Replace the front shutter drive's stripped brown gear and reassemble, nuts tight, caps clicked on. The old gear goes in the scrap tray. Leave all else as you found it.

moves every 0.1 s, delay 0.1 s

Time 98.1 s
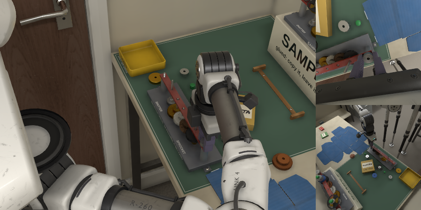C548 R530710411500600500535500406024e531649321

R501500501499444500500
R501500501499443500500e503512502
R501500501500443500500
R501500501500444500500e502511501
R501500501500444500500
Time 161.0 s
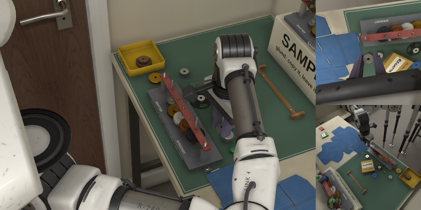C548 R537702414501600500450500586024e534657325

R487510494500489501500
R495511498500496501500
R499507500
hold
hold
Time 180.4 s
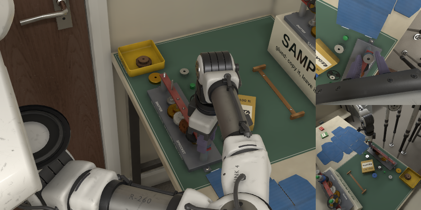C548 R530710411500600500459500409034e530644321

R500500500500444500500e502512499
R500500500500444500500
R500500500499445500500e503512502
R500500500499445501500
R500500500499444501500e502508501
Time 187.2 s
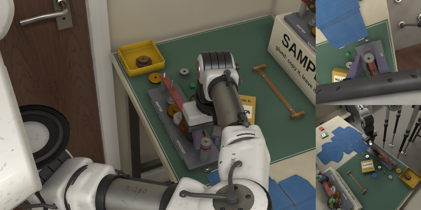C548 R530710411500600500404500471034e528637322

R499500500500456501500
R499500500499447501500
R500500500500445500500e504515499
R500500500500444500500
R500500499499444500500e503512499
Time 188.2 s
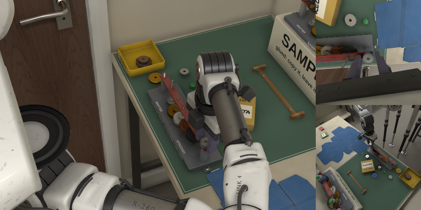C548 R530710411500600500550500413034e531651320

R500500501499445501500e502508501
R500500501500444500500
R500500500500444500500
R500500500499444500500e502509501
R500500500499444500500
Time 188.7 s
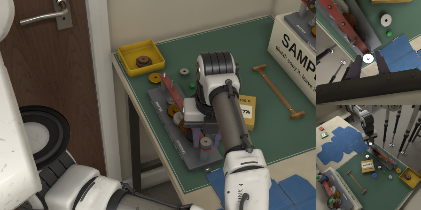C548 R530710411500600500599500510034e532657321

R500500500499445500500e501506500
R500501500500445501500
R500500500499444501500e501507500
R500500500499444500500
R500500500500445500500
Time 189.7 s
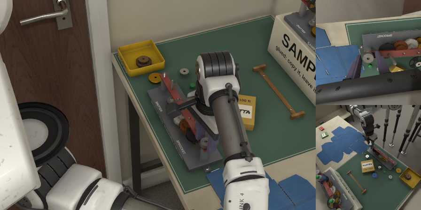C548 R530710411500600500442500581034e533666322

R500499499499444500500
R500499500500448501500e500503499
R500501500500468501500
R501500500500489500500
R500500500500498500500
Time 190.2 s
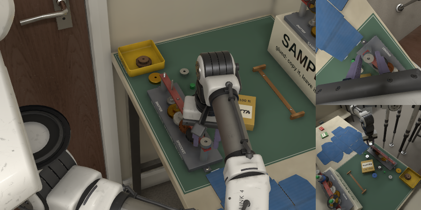C548 R530710411500600500401500514034e533663321

R500500500500500500481
hold
hold
hold
hold
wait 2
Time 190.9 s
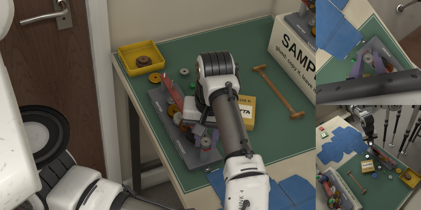C548 R530710411500600500401500514024e533663321

hold
R500500500500523500500
R501500500500545499500
R501500500500553499500e499491498
R501500500501554499500
R501500500501554499500e498489499
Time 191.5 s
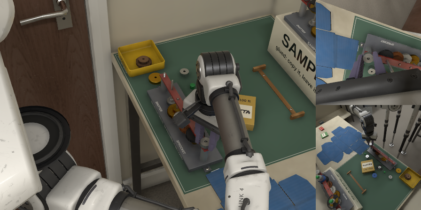C548 R530710411500600500421500562024e533662321

R500500500500554499500
R500500500500555499500
R500500500500555499500e499489500
R500500500500554499500
R500500500500554499500e499490500
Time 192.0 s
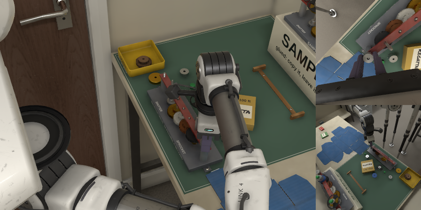C548 R530710411500600500522500598024e532657321

R500500500500554499500
R500500500501554499500e498489501
R500500500501554499500e497486499
R501500500501554499500
R501499500501555499500e497488500
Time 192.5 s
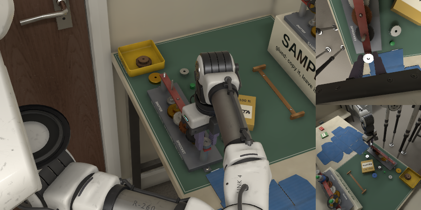C548 R530710411500600500594500533024e532651321

R500499500501555499500
R500499500501555500500e497487502
R501500500501555500500
R501500500500556499500e497485502
R500500500500555499500e496483502
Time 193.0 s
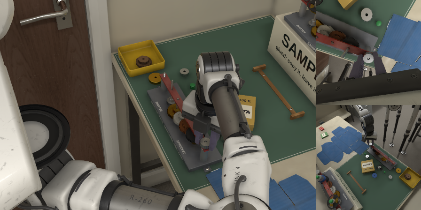C548 R530710411500600500578500437024e530645321

R500500500500555499500e495481501
R500499500501552500500
R500499500500532500500
R500500500500513500500
hold
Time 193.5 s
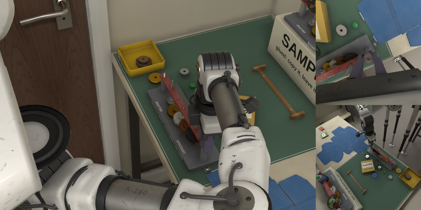C548 R530710411500600500512500401025e528638322

hold
R500500500500500500512
hold
hold
hold
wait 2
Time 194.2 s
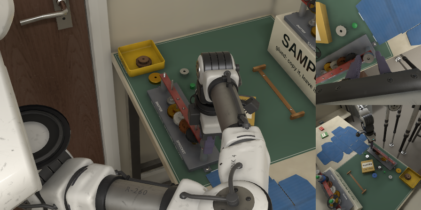C548 R530710411500600500509500400036e528638322

R500498500
R500491500e500502499
R500481501500499500505e502508498
R500470504500492500500e502504501
R499464510500485500500e502494510
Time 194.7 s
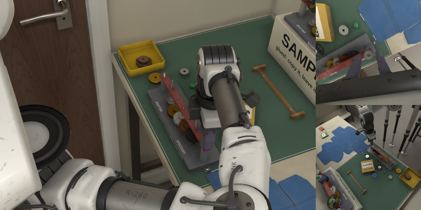C548 R530704412500600500511500401038e529639321

R497474528499482500500e510492529
R495491545499481500500e517497547
R494503554500480500500e518502554
R494508554500480500500
R493511553500481500500
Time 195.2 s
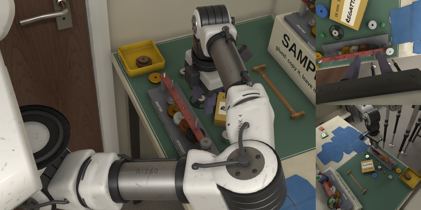C548 R528697432500600500545500411041e535638339

R494514553500481500500
R495515553501481500500e504510552
R494516552501481500500
R494517551501481499500
R494520551500481500500
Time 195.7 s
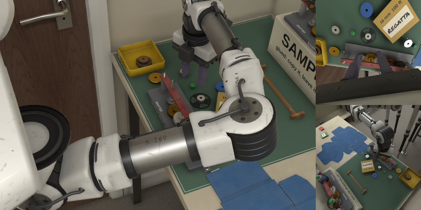C548 R525704460500600500574500433041e539644368

R495522549500481500500e492516548
R496524547501481500500e490516544
R496524539501481500500e490516536
R497524530501481499500
R499520517501481499500
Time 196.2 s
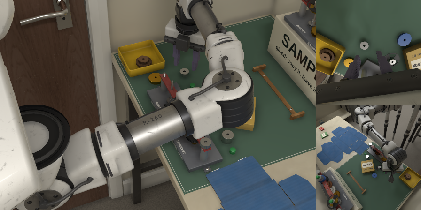C548 R522715483500600499592500460041e535653393

R501516507500482500500
R500509502500489500500
hold
hold
hold
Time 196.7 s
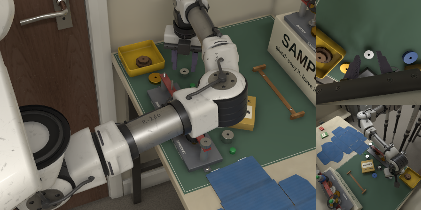C548 R522722488500600500599499483041e533658398

hold
R501507500
R501513500
R501514500
R501509500
R500504500
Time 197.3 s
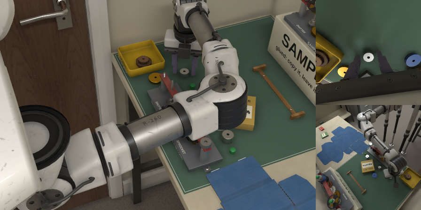C548 R522726488500600500599500483041e533660398

hold
hold
R500500500500500500474
hold
hold
hold
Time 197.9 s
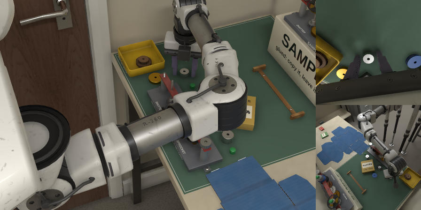C548 R522727488500600500599500483041e533661398

hold
hold
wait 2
R499494498500493501500
R497486495500487501500
R493476490500485500500
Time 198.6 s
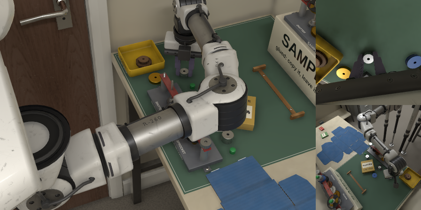C548 R522726487500600500599500487024e533661398

R488469485500484500500
R484466480500484500500
R481466477500485500500
R481468475499485500500
R481474476499485500500e502486482
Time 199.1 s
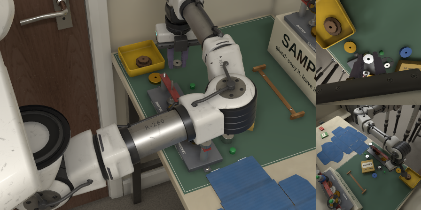C548 R515710478500600501599500516024e536654390

R484486479499485500500e501490486
R487498483499486501500
R493506491500491501500
R497510497500493500500
R499507500499477500500
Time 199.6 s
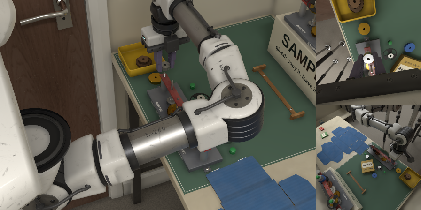C548 R507704469500600500592500540024e537651383

R500502500499456500500e501507501
R501500500500447500500
R500500500500445500500e501508501
R500500500499444500500
R500500500499444500500e500506503
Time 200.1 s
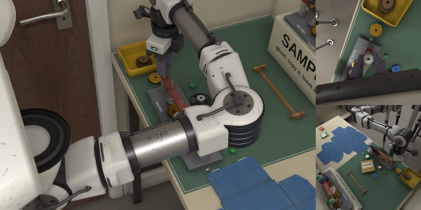C548 R507706468500600500539500592024e538655383

R500500500499445500500
R500500500500445500500e500506502
R500500500500444501500
R500500500499448501500e500506502
R500500500500468500500
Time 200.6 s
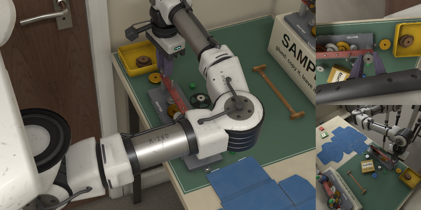C548 R507706468500600500449500586024e538660384

R500500500500489500500
R500500500500498500500
hold
hold
R500501500
R500503500
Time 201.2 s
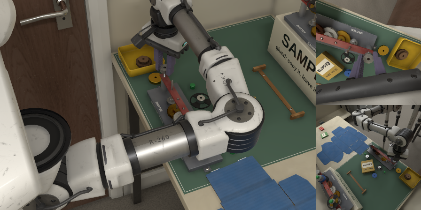C548 R507706468500600500419500559024e538660384

R500505500
R500505500
R500507500
R500508500
hold
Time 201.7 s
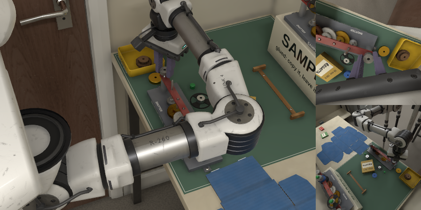C548 R507709468500600500420500559024e538662384

hold
R500502500500521500500e500496499
R500502500500543500500
R500502500500551500500e500496499
R500502500500552499500
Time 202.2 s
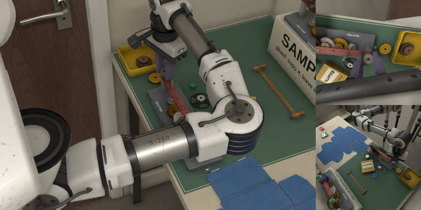C548 R507710469500600500441500581024e538661384

R500502500500552499500e500493498
R500502500501552500500
R500501500501552500500e500495498
R500501500500552500500
R500501499500552500500e499493500
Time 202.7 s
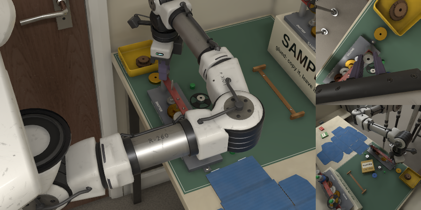C548 R507710469500600500533500594024e538658384

R500501499500552500500
R500501499500552500500e499493500
R500501499500552499500
R500501499501552499500e499492499
R500501499501551499500
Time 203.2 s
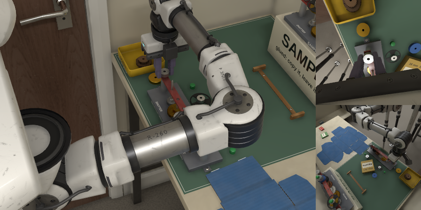C548 R507710469500600500594500535024e538655384

R500501499500551500500e499491498
R500501499500552500500
R499501499500552500500e498490500
R499501499500552500500
R499501499500552500500e498490499
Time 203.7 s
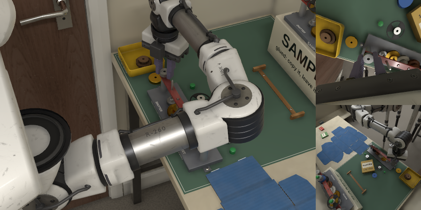C548 R507710469500600500576500435024e537650383

R499501499500551500500
R499501499501551500500e498490499
R499501499501552500500
R499501499500552500500e497488499
R499501499500551500500
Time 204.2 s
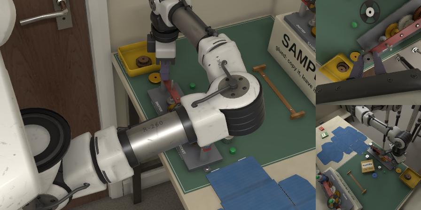C548 R507710469500600500499500400024e536645383

R499501500500551500500e496488500
R499501500500548499510
R499501500500530499500
R499501500501511500500
hold
